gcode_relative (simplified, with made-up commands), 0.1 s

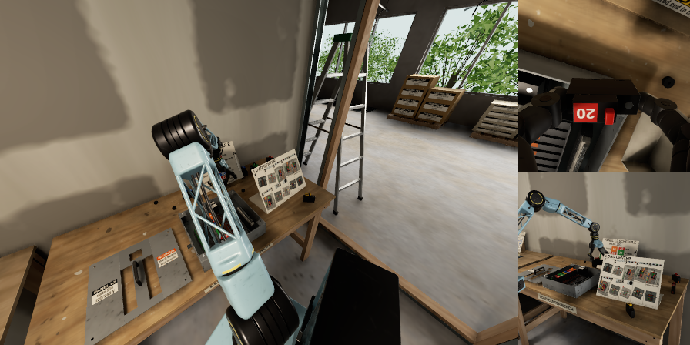R 654 -479 160, 0 -7 -100, -7 -99 7, 69, tips 0 -48 176, 30 108 170, 0 44 178, -30 99 175. Base. Camera -12 128 836, 44 -70 -56, -84 -53 0

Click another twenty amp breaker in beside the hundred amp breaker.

G91 G1 X-17.2 Y15.7 Z7.3 A-0.2 B0.1 C-2.2 S54.2
